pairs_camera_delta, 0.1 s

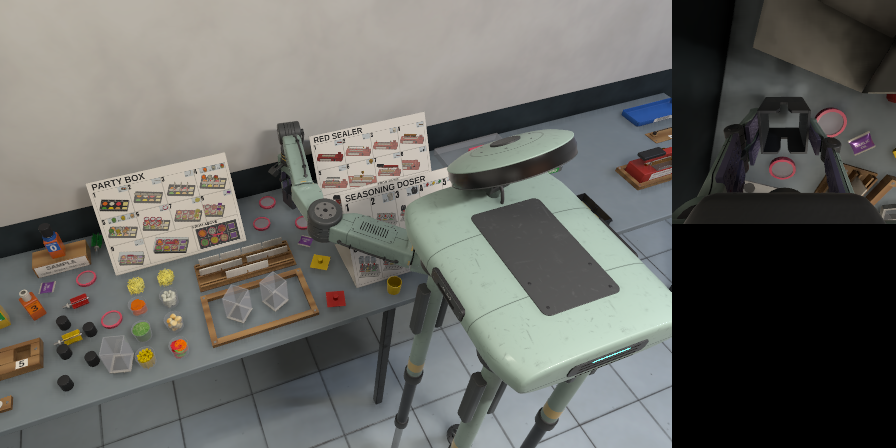R -147 -115 1838, 0 69 72, 65 55 -53, 55. Base. Camera 2107, 0 -69 -72

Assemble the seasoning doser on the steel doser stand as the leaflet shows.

position x=+5 y=-27 z=-33 rotation rx=+0.0 ry=-0.5 rz=-0.5 grip=-2 | base forward=+0 left=+0 turn_left=+0.0
